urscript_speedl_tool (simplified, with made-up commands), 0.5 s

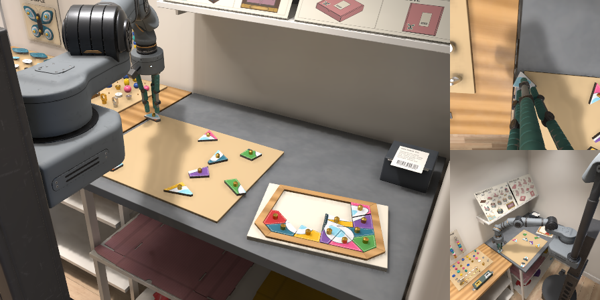R -232 616 1332, 2 100 8, 95 -4 31, 24. Base. Camera 666, 1 50 86, 100 -1 0

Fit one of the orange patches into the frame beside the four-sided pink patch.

speedl(in_tool([0.002, -0.001, 0.033, 0.00, 0.01, 0.00]), a=5)
rq_move(208)
set_base([0.000, 0.000, 0.000])
